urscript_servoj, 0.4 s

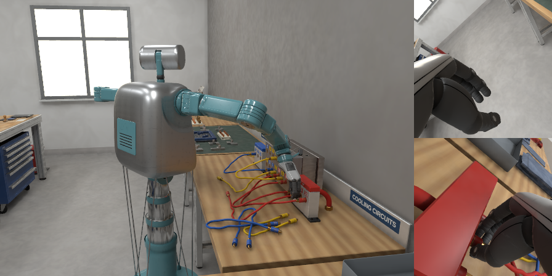R joints 85 87 -116 99 59 -83 151, 278 -611 82, 9 -3 -100, -60 -80 -3, 10, tips 13 35 124, 21 60 125, 5 59 125. L joints 96 109 -96 141 50 -95 101, 273 505 238, 0 0 -100, -34 -94 0, 28, tips 15 -25 124, 21 -68 125, 4 -69 125. Torso joints 402. Base. Camera -825 -1319 622, 64 73 -23, 75 -66 -1
servoj([1.4887, 1.5221, -2.0165, 1.7259, 1.0210, -1.4555, 2.6336]) # right
rq_move(229) # right
set_thumb([0.013, 0.035, 0.124]) # right
set_index([0.021, 0.060, 0.125]) # right
set_middle([0.005, 0.059, 0.125]) # right
servoj([1.6705, 1.8979, -1.6841, 2.4571, 0.8676, -1.6628, 1.7643]) # left
rq_move(180) # left
set_thumb([0.015, -0.025, 0.124]) # left
set_index([0.021, -0.068, 0.125]) # left
set_middle([0.004, -0.069, 0.125]) # left
set_torso([0.402])
set_base([0.000, 0.000, 0.0000])

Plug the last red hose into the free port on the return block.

servoj([1.4892, 1.5004, -2.0101, 1.6981, 1.0309, -1.4520, 2.6313]) # right
rq_move(255) # right
set_thumb([0.020, 0.074, 0.104]) # right
set_index([0.020, 0.034, 0.112]) # right
set_middle([0.005, 0.046, 0.118]) # right
servoj([1.6703, 1.8906, -1.6847, 2.4537, 0.8682, -1.6654, 1.7672]) # left
set_thumb([0.015, -0.025, 0.125]) # left
set_index([0.021, -0.069, 0.125]) # left
set_base([0.000, 0.000, 0.0003])
